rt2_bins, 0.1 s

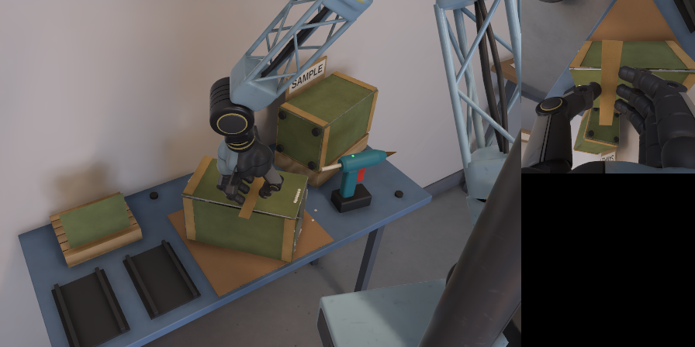R 538 274 251, 21 -20 -96, 51 86 -7, 22, tips 0 -23 175, 30 23 177, 0 23 178, -30 22 178. Base. Camera -243 426 986, 74 -16 -65, -19 -98 3

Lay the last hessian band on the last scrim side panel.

0 135 112 123 133 136 133 243 128 128 128 128 128 128 128 128 128 128 128 128 128 128 128
